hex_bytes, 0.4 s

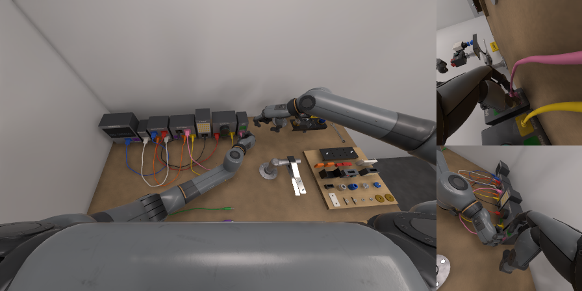R 209 507 411, -7 100 0, -89 -6 45, 25, tips 17 18 108, 27 75 109, 6 44 75, -13 40 67. L 129 626 455, -18 38 91, -98 0 -19, 0, tips 27 -33 125, 25 -62 123, 6 -35 77, -12 -33 68. Base. Head 0 58. Camera 1486, 0 85 53, 100 0 0

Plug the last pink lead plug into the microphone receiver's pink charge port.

80080080080480A801BBC8008008008008008008008008008008008008167FE7E3800800800FFF800800800800800800800800800800800800800800800800800
